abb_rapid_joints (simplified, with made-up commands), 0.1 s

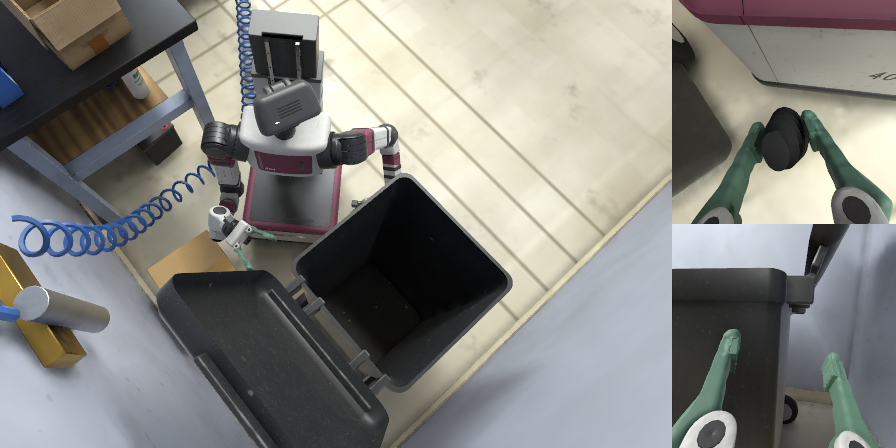R joints 4 0 123 -99 50 136, 409 -39 632, 57 77 29, 82 -54 -20, 100. L joints -42 31 87 -104 52 -110, 113 273 171, 18 -46 -87, -93 -37 0, 43. Torso joints 256. Camera 751 168 2014, -31 1 -95, -8 100 4
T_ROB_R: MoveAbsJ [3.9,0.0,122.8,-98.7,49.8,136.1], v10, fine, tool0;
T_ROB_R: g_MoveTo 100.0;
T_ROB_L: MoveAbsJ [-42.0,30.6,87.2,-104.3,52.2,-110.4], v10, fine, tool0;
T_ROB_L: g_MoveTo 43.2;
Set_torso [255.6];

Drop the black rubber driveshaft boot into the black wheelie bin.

T_ROB_R: MoveAbsJ [3.9,0.1,122.9,-98.7,49.8,136.3], v10, fine, tool0;
T_ROB_L: MoveAbsJ [-47.8,37.5,99.5,-102.1,52.0,-101.9], v500, fine, tool0;
T_ROB_L: g_MoveTo 34.3;
